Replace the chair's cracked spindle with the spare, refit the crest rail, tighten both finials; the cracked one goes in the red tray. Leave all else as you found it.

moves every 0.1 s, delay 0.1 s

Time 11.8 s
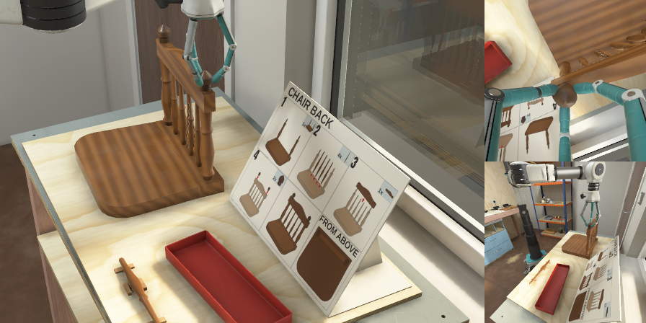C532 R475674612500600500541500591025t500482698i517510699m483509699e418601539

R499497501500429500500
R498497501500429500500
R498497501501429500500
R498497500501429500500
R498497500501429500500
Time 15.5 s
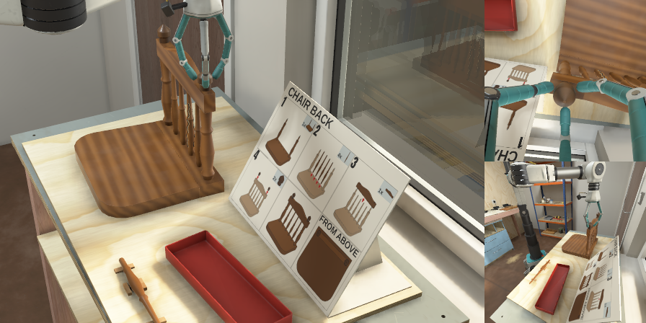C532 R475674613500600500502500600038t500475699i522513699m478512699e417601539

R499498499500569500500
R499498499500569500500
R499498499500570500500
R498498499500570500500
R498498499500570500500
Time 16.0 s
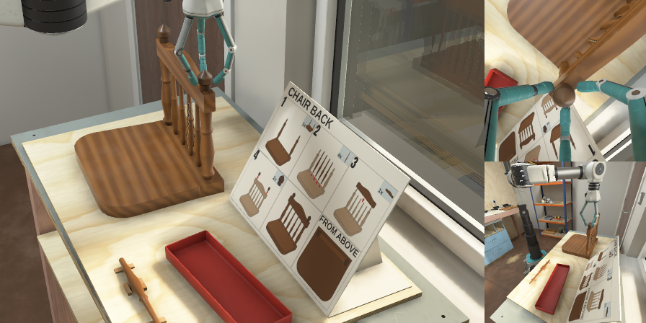C532 R476674613500600500584500554038t500475699i522513699m478512699e418602540

R498498499500569500500
R498499499500569500500
R498499499500569500500
R498499499500570499500
R498498499500570499500
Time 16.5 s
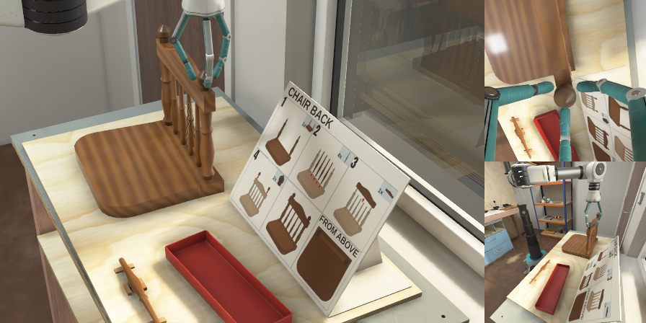C532 R475674613499600500592500460038t500475699i522513699m478512699e418602540

R498498499500570499500
R499498499500566500500
R499498499500548500500
hold
hold
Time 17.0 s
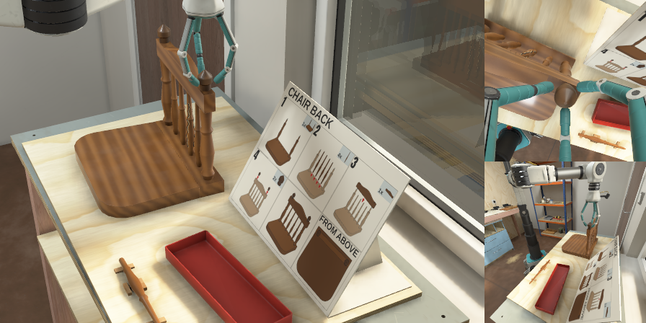C532 R476674613499600500524500403038t500475699i522513699m478512699e418602540

hold
hold
hold
R497499499t500504500i497498500m503498500
R497499499500498500500
R497499498500497500500t500505500i497498500m503498500
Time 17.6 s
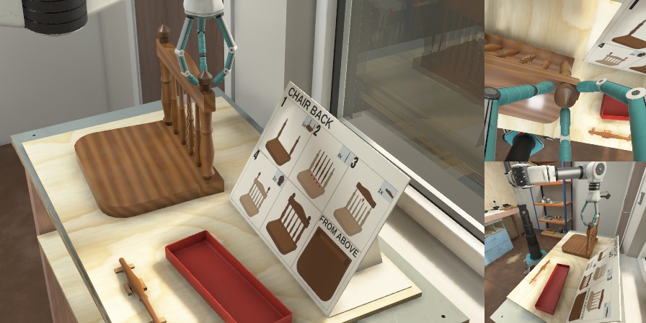C532 R476674613499600500515500401036t500476699i521512699m479512699e418602540

R498498498500493500500t500504500i497498500m503498500
R498498499501476500500t500502499
R498498499501456500500t500509497i488493496m512494496
R498498499500441500500t500517494i479488491m522489491
R498498499500434499500t500519493i476485489m525487489
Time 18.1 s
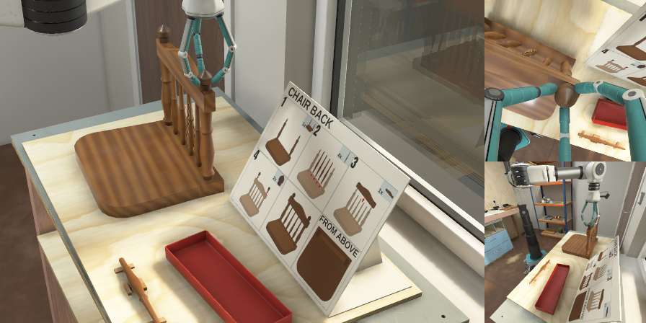C532 R475674613499600500537500407028t500481699i518511699m482509699e418602540

R498498499500432499500t500512496i485489494m517493494
R498497499500431500500t500511497
R499497499500431500500m518493494
R499498499500431500500
R498498499501431500500
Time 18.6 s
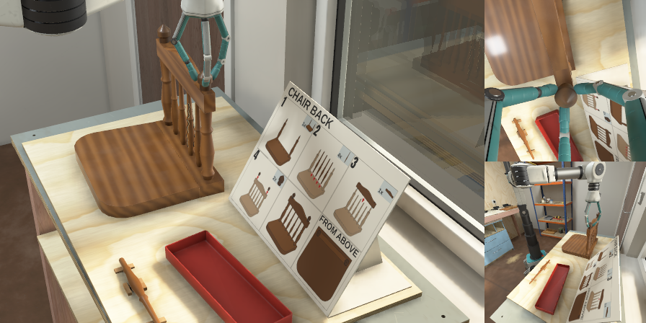C532 R475674613500600499597500476026t500481698i517510699m482509699e418602540

R498497499501431500500t500514496i482488493m520492493
R498498500500431500500t500512496i485489494m518494494
R498498500500431500500
R498498500500431500500i484488494m519493494
R498497500500431500500t500515495i481487492m522492492
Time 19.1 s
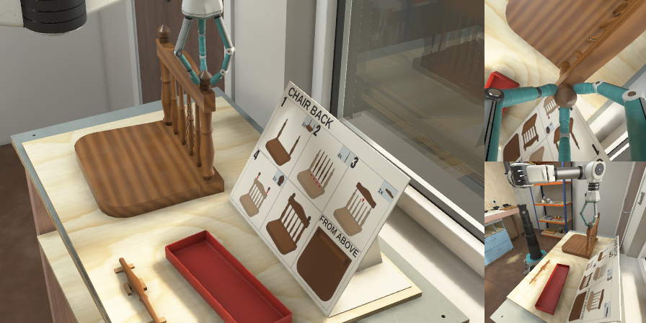C532 R475674613500600500575500567026t500481698i517510699m482509699e417602539

R498497500500431500500t500517494i479486491m524491491
R498497500500431500500t500518494i477485490m525490490
R498497500500431500500
R497497500500431500500
R497497500501431500500
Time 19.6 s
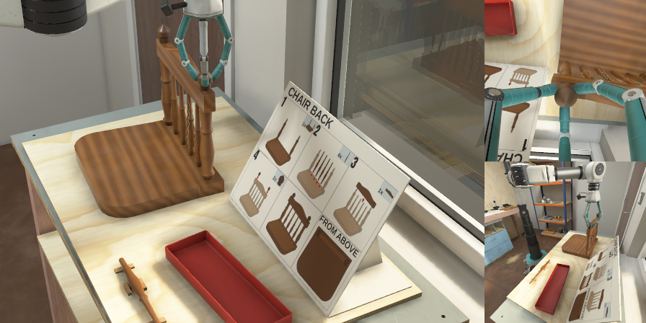C532 R476674613500600500487500599025t500482698i517510698m483509698e418602539

R497497500501431500500
R497497500500431500500
R497497500500431500500
R497497500500431500500
R497497499500431500500
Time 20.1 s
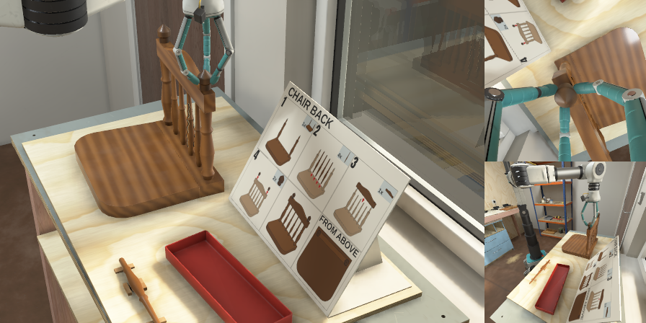C532 R476674613500600500411500545025t500481698i517509698m483509698e418602540

R497497499501431500500
R497497499501431500500
R497497499501431500500
R497497499500434499500
R497497499500452499500
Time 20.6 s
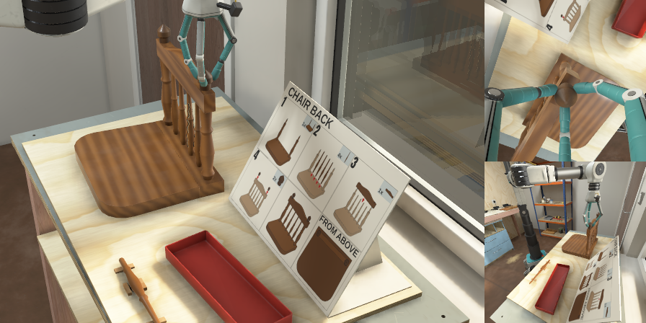C532 R475674613499600500412499452025t500482698i518509699m483509698e418602540

hold
hold
R498497499500497500500
hold
hold
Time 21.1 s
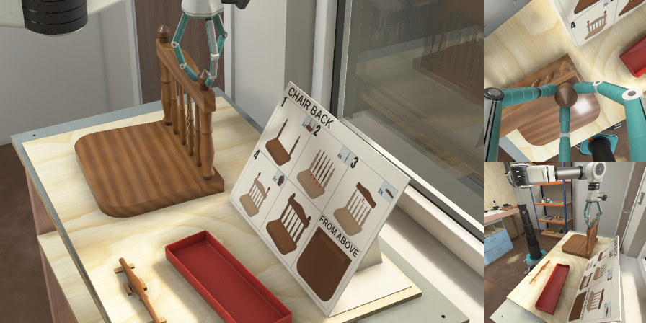C532 R475674613500600500440500420025t500482698i518510699m484509698e418602540

hold
R498497498500501500500t500509498i488492496m513495496
R498497499500505500500t500499500i500500501m500500501
R498497499500523500500i501500500m499500500
R498498499500544500500t500499500i501501500m499501500
R498499499500559500500t500499500i501501499m499501499
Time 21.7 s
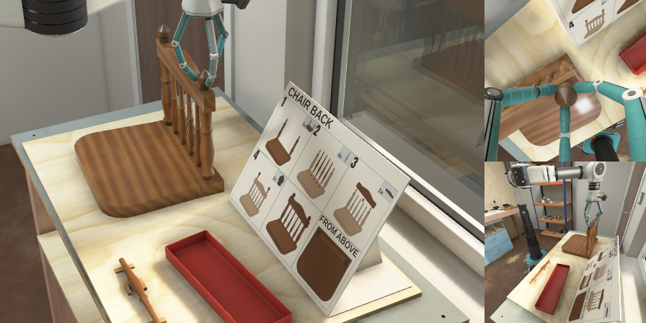C532 R475674613500600500434499425029t500480698i520510700m482510699e418602540

R498499499500566500500t500498500m498501500
R498499499500568500500i501501500
R498498499500569499500m499500500
R498498499500569499500t500499500m499501500
R498498498500569500500t500498500i501501500m498501500
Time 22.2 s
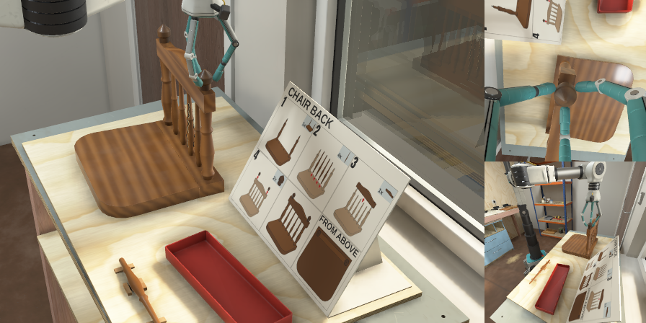C532 R475674613500600500401500514033t500478699i521511699m480511699e417602539

R498498498500569500500t500497501
R498498498500569500500m499501501
R498498499500569500500
R498498499500569500500i501501500e502502504
R498499499500569500500
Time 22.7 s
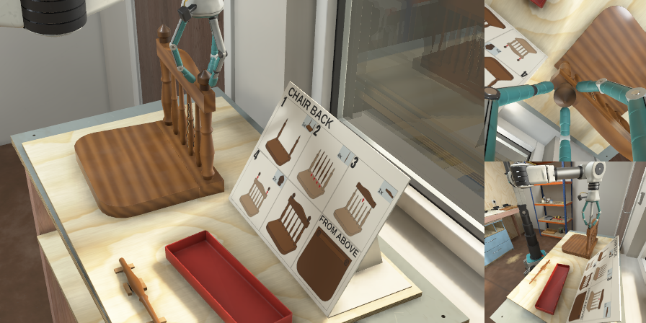C532 R475674613500600500447500585038t500474699i522512699m478513700e417602539

R498498499500569500500
R498498499500569500500
R498499499500569500500
R498499499500569500500
R498499499500569500500
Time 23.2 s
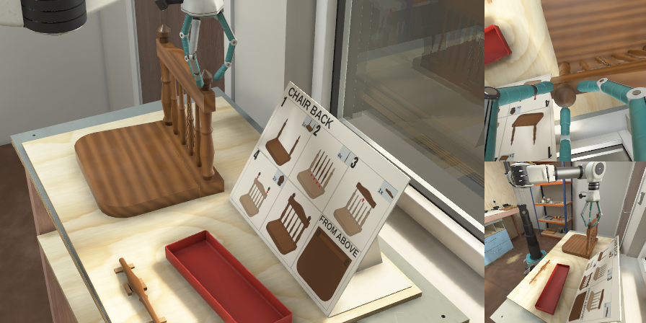C532 R475674613500600500540500591039t500474699i523513699m478513700e417602539

R499498499500569500500
R499498499500569499500
R498498499500569499500
R498498499500569500500
R498498499501570500500
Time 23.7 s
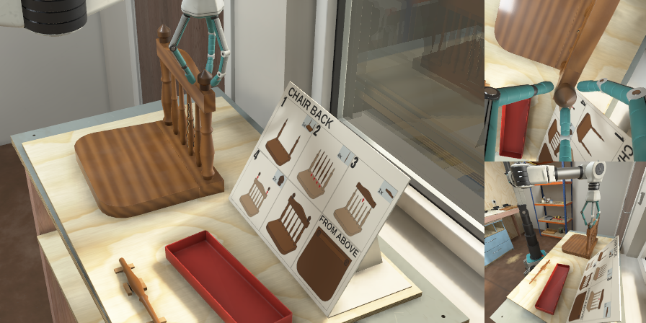C532 R475674613500600499598500518039t500474699i523513699m478513700e418602540

R498498499500570500500
R498498499500569500500
R498498499500569500500
R498499499500569499500
R498498499500566499500
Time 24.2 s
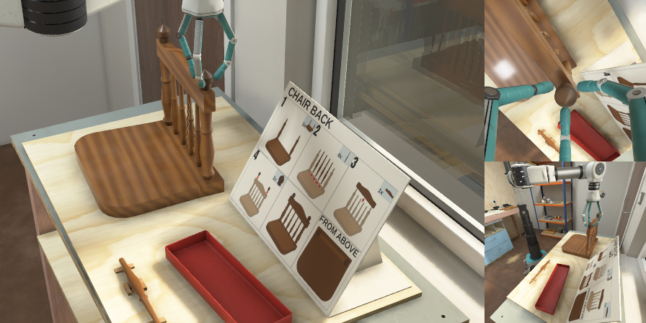C532 R475674613499600500570500428039t500474699i523513699m478513700e418602540

R498498499500547500500
R498498500500526500500
hold
hold
hold
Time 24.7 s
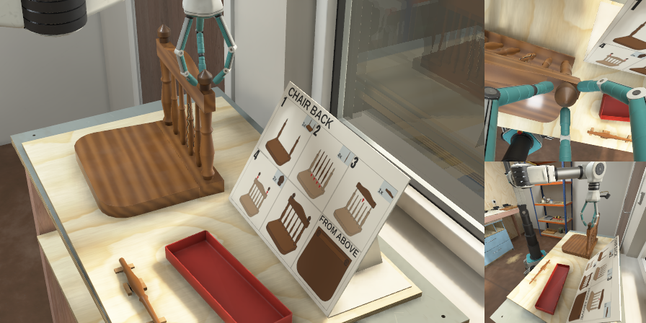C532 R475674613499600500517500401039t500474699i523513699m478513700e418602540

hold
R499498498t500505500i496498500m505497500
R499498498500498500500
R499498498500497500500t500505500m505497500
R499498499500493500500t500503500i497498501m501500500
R499498499500476500500t500504499i496498499m506497498
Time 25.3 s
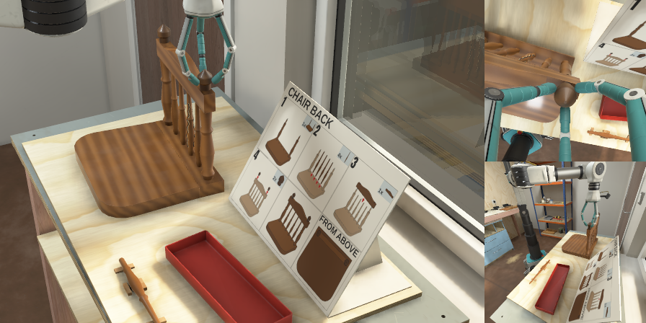C532 R475674613499600500517500402030t500479700i519511699m482510700e418603540

R499499499500456500500t500509497i490494496m513493495
R498499499501441500500t500513495i485491494m519490493
R498498499501435500500t500514495i485490494m521490492
R498498499501432499500
R498498499500431499500t500513496
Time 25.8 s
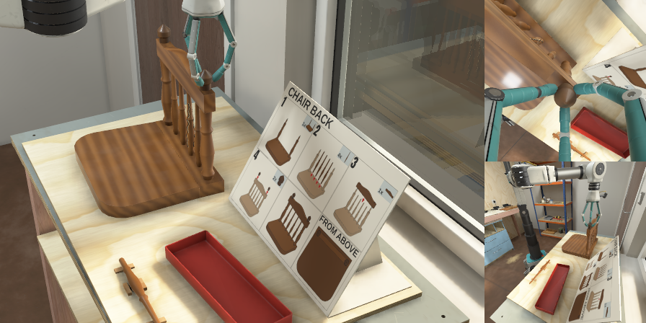C532 R475674613499600500568500427026t500481699i517510699m483509699e418603540

R499498499500431499500i485491495
R499498499500431500500
R499498499500431500500t500514496i483491494m521489492
R499498499500431500500t500516495i481490493m523487491
R499498499500431500500t500518494i478488492m526486490
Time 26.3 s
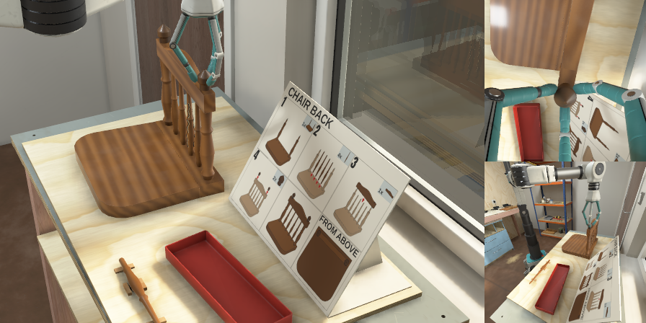C532 R475674613500600500599500515026t500481699i517510699m483509699e418602540

R499497499500431500500t500519494i477487491m527486489
R499498499500431500500
R499498499500431500500t500519493
R499497499500431500500
R499497499500431500500
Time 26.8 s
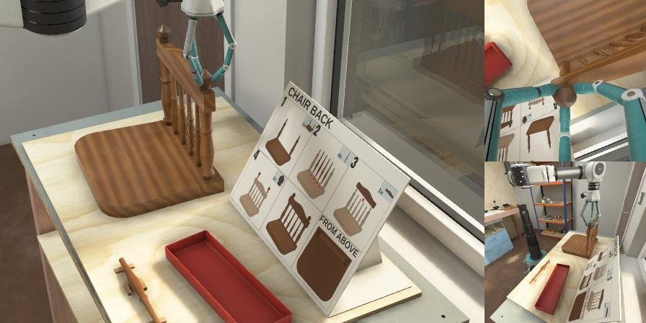C532 R475674613500600500543500590025t500481699i517509699m483509699e417602540

R499497500500431500500
R498497500500431500500
R498497500500432500500
R498497500501432500500e501500502
R498497500501431500500
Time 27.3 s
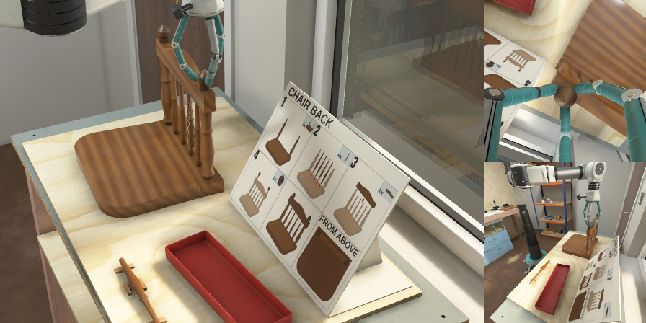C532 R475674613500600500450500586025t500481698i517510699m483510699e417603540

R498497499501431500500
R498497499500431499500i476488490m526484489
R498497499500431499500
R498497500500431499500t500512497i484492494m518489493
R498497500500431500500m519489493
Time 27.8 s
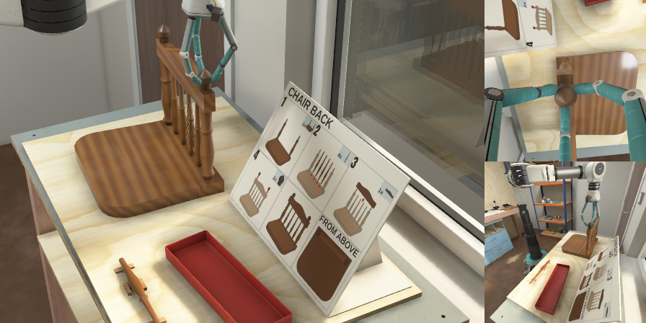C532 R476674613500600500400500498025t500482698i516510699m483509699e417602539

R498497499500431500500
R498497499500435500500
R498498499500453499500
R498498499500473499500
hold
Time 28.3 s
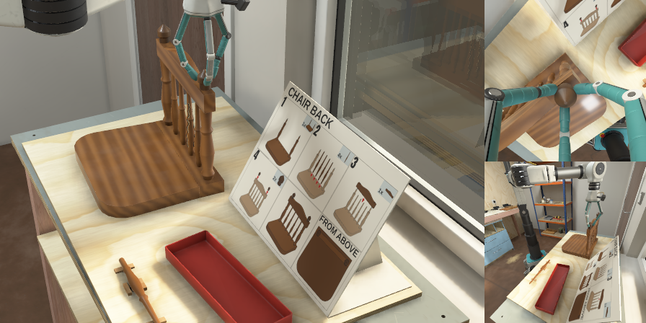C532 R476674613499600500433499426026t500481699i517510699m483509699e418602540

hold
hold
hold
R498498499500501500500t500506498i492495497m510495497
R498498499500506500500t500501500i500500501m500500501
R498498499501524500500t500499500i501501500m499500500
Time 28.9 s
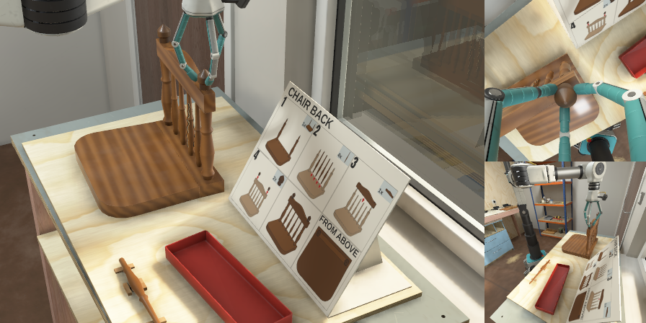C532 R476674613500600500440500420026t500481699i517510699m482509699e418602540

R498498499501544500500t500499500i501501500m499500500
R498498499500559500500t500498500i501501499m499500499
R498498499500566500500t500497500i502501500m498501500
R498498499500568500500t500497500i502501500m498502500
R498498499500569500500m497502500
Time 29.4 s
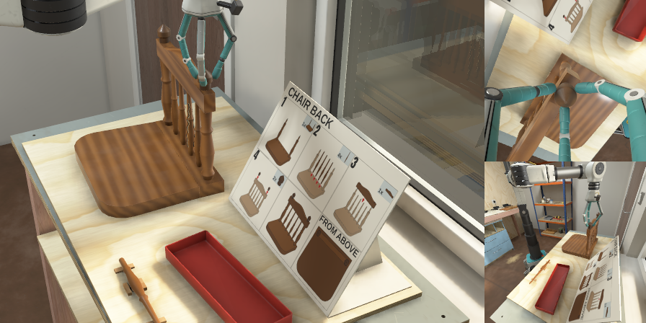C532 R475674613500600500403500475033t500477699i520512699m480511700e417602539

R498498499500569500500t500498500i502501500
R498498499500569500500
R498499499500569500500
R498499499500569500500
R498498498500569500500
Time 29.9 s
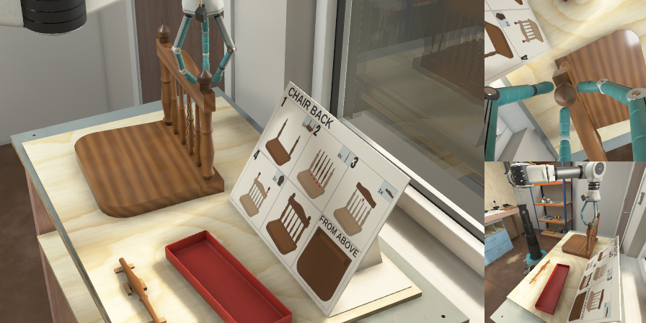C532 R475673613500600500419500558039t500475699i522513699m477512700e417602539

R498498499500569500500
R498498499500569500500
R498498499500569500500
R498498499500570500500
R498498499500570500500
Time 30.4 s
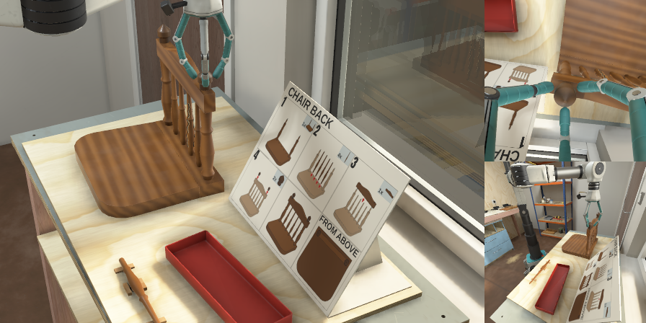C532 R475673613500600500512500599039t500475699i522513699m477512700e417602539

R498499499500569500500
R498499499500569500500
R498499499500569500500
R498498499500569500500e501502503
R498498499500569500500
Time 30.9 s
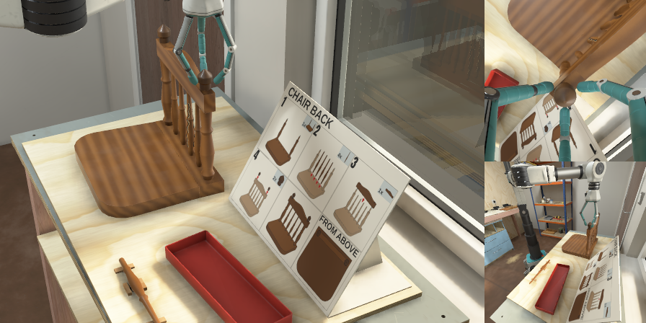C532 R475674613500600499585500553039t500475699i522513699m477512700e418603540

R498498499500569499500
R498498499500569499500
R499498499500569499500
R499498499501569500500
R498498499501570500500
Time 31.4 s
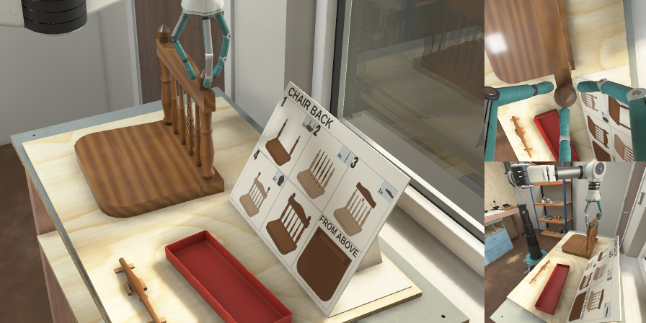C532 R475673613500600499592500460039t500475699i522513699m477512700e418602540

R498498499500570500500
R498498499500566500500
R498499499500547500500
R498499499500526500500
hold
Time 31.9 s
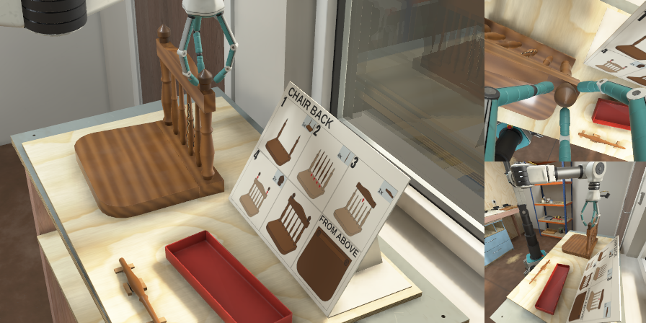C532 R475673613499600500524500403039t500475699i522513699m477512700e418602540

hold
R498498499500501499500
hold
hold
hold
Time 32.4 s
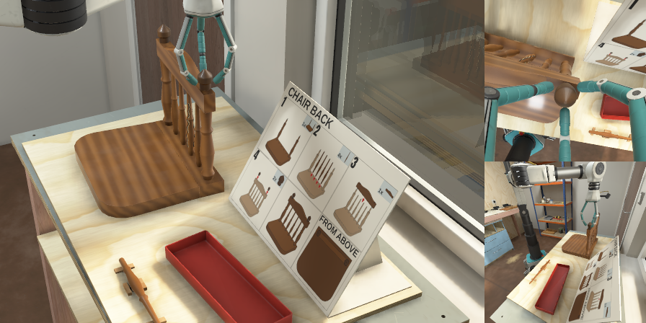C532 R475674613500600500515500401039t500475699i522513699m477512700e418602540

R499499499500499500500t500504501i497498501m505498500
R499499499500498500500
R498499499500497500500t500505500i496497500m505498500
R498498499500493500500t500503499i497498499m503498499
R498498499500476500500t500508497i490494496m510494496
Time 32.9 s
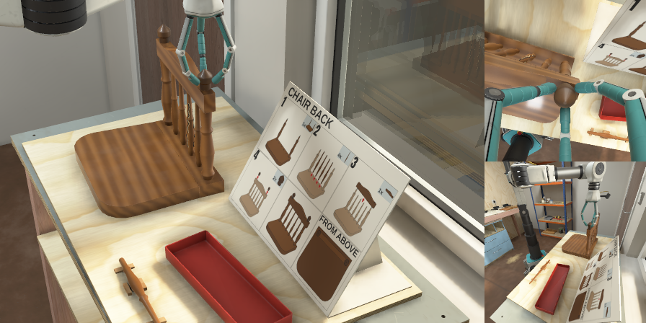C532 R475674613500600500517500402030t500479700i518511700m481511700e418602540

R498498499500456500500t500512496i485491494m516491494
R498498499500441500500t500514495i483489493m519490493
R498498499500434500500t500514496
R498498499500432500500i484490494
R498498499501431500500t500513496
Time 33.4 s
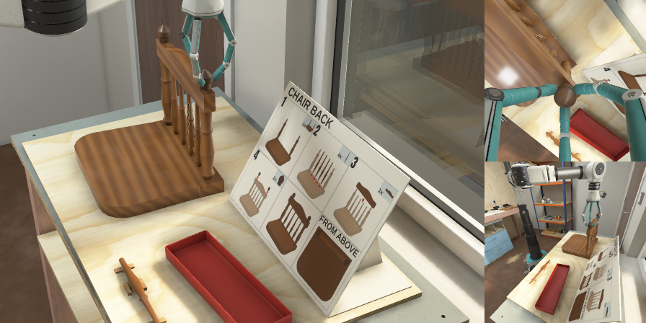C532 R475674613500600499575500434026t500481699i516510698m483509699e418602540

R498498499501431500500
R498497499500431500500
R499497499500431500500
R499498499500431500500
R499498499500431500500
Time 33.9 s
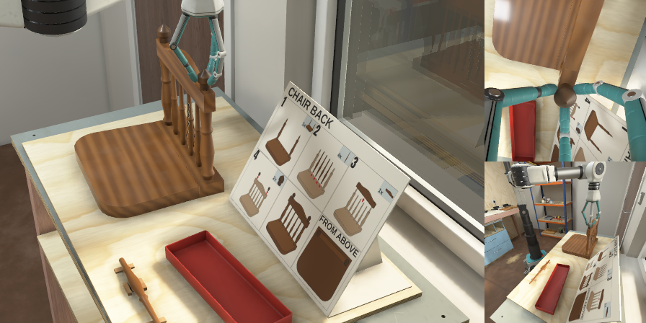C532 R475674613500600499597500524026t500481699i516510698m483509699e418602540

R499497499501431500500t500515495i482488493m521490492
R499497499500431500500t500518494i479487492m524489491
R499497499500431500500t500520494i477486491m526487490
R498497499500431500500
R498498499501431500500i476486490
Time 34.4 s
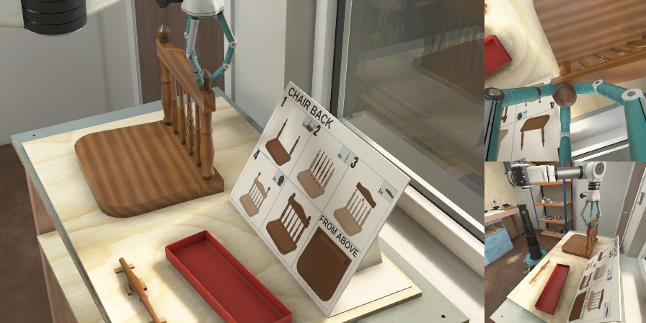C532 R475674613500600499525501597025t500481699i517509699m484510699e418602540

R498498499501431500500
R498497499501431500500t500513496i483491494m517491494
R498497500500431499500
R498497500500431499500
R498497500500431499500
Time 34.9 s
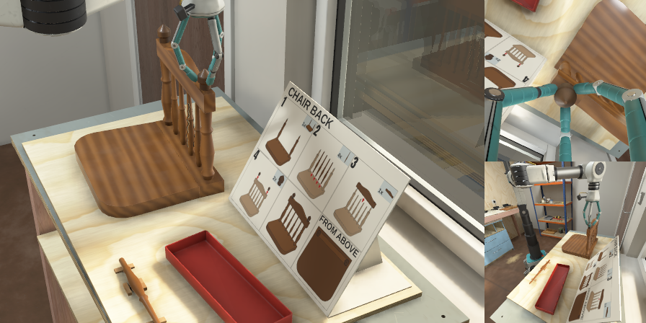C532 R475674613500600500442500581026t500481699i517510699m483510699e417602539

R498498499500431500500t500515495i481489493m520489492
R498498499500431500500t500517495i478487492m523487491
R498497499500431500500t500519493i476486490m525486489
R498497499500431500500t500513496i483490494m518490493
R498497499500431500500
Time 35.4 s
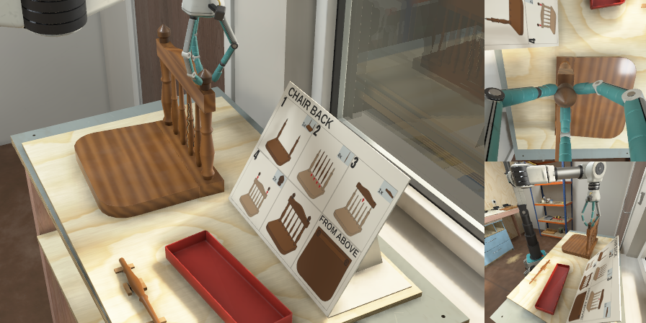C532 R475674613500600500400500498025t500481698i517510699m483510699e417602540

R498497499500431499500
R498497499501434499500e501501502
R498497499501452500500
R498497499500473500500
hold
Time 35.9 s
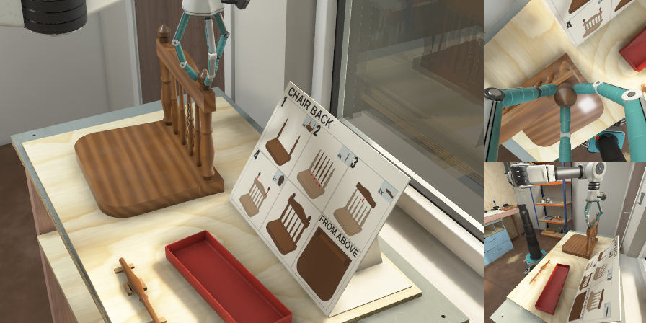C532 R476673613499600500436500423026t500481698i517510699m483510699e417602540

hold
hold
hold
R498498499501501500500t500506498i492495497m509495497
R498498499501506500500t500501500i500500501m500500501
R498498499500525500500t500499500i501500500m499500500
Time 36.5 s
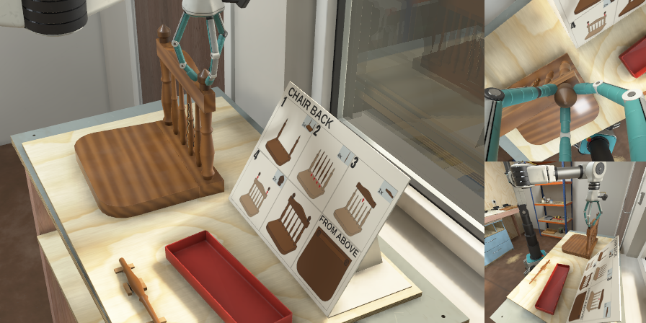C532 R476673613499600500440500420027t500481698i517510699m483510699e418602540

R498498499500546500500t500498500i501501500m499500500
R498498499500562500500i501501499m498500499
R498498499500570500500t500498500i502501500m498501500
R498498499500572500500t500498500i502501500
R498499499500573500500t500498500m498501500
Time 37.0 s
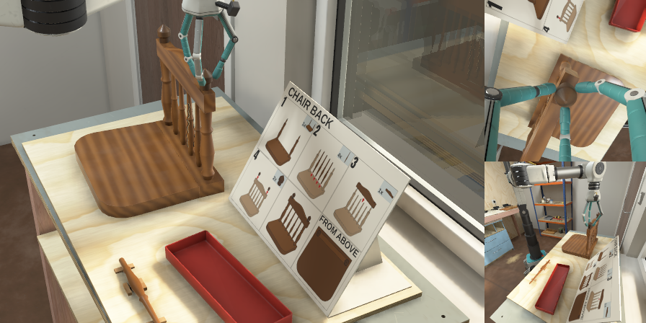C532 R475673613500600500402500478033t500478699i520512699m480511699e417602540

R498499499500573500500t500498500i501501500m498501500
R498498499500573500500t500498501i501501500
R498498499500573500500t500498501
R498498499500573500500i501500500
R498498499500573500500
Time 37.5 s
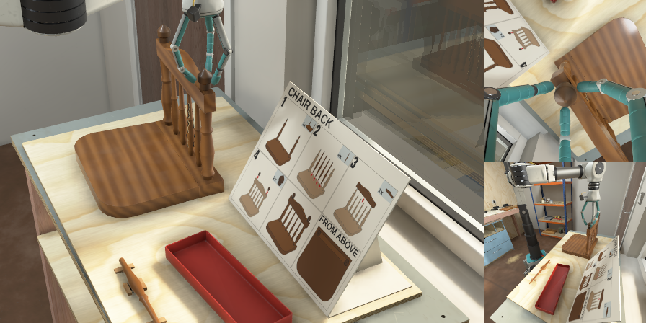C532 R476673613500600501431500572038t500474700i522513699m478512699e417602539

R498498499500573500500
R498498498500573500500
R498499499500573500500e501503504
R498499499500573500500
R498498499500573500500
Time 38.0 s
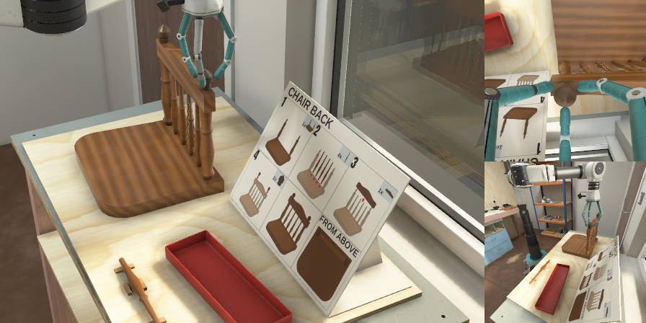C532 R475673613500600500526500596038t500474700i522513699m478512699e417602539

R498498499500573500500
R498498499500573500500
R498498499500573500500
R498499499501573500500
R498499499501573500500
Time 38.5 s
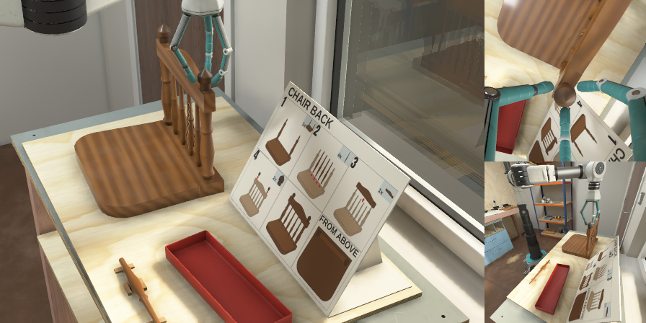C532 R475673613500600499596500527038t500474700i522513699m478512699e418602540

R498498499500573500500
R498498499500573500500
R498498499500570500500
R498498499500551500500
hold
